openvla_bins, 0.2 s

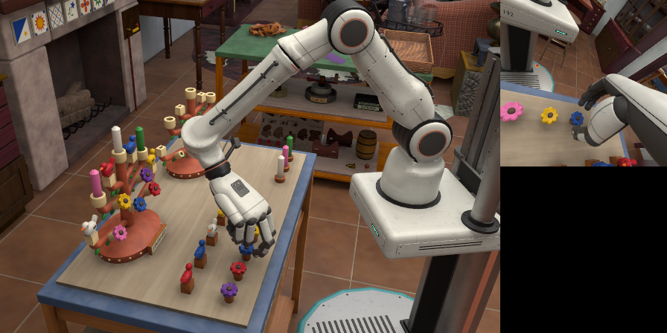R -6 189 1241, -3 85 52, 79 35 -51, 53, tips 21 29 177, 34 104 178, 9 104 178, -14 57 94, -30 56 85. Base. Camera 879, 3 -85 -52

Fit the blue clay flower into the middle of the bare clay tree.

128 135 132 128 130 128 86 129 134 127 128 125 127 128 126 127 127 129 127 128 128 127 128 128 128
